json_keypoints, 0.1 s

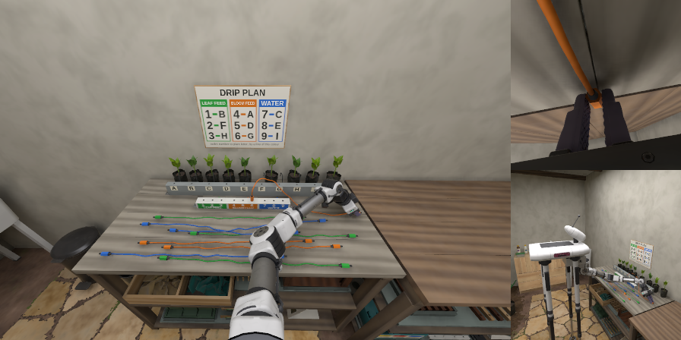R 807 -470 823, 5 -70 -71, 100 7 1, 15. Base. Head 0 34. Camera 259 0 1435, 82 0 -57, 0 -100 0
{"arm": {"points": [800.5, -385.8, 907.5, 789.3, -471.5, 822.5, 823.9, -469.3, 822.8]}, "base": [0.0, 0.0, 0.000], "head": [0.002, 0.601]}

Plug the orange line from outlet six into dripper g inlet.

{"arm": {"points": [799.9, -382.2, 925.8, 795.9, -467.2, 840.7, 815.8, -465.9, 840.8]}, "base": [0.0, -0.2, 0.000], "head": [0.003, 0.602]}
